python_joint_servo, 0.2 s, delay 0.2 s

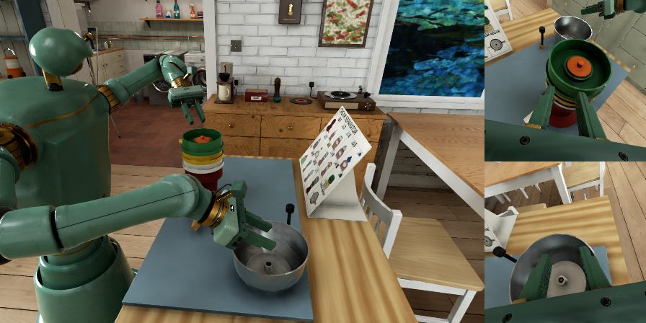R joints 97 53 -83 85 -128 47 22, 734 -310 178, 80 19 -56, 17 -98 -9, 40. L joints 135 56 -103 127 -98 48 11, 494 94 291, 48 -64 -61, -80 -60 0, 30. Torso joints 241. Base. Camera 720 -783 593, -8 89 -45, 100 9 1
right.servo_j([1.697, 0.928, -1.448, 1.476, -2.236, 0.825, 0.379])
right.gripper.move(0.040)
left.servo_j([2.355, 0.983, -1.797, 2.212, -1.715, 0.832, 0.198])
left.gripper.move(0.030)
torso.move(0.241)
base.move(0.000, 0.000, 0.000)

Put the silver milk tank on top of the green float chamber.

right.servo_j([1.607, 0.885, -1.402, 1.246, -2.006, 0.659, 0.166])
left.servo_j([2.328, 1.233, -1.818, 2.325, -1.674, 0.864, 0.011])
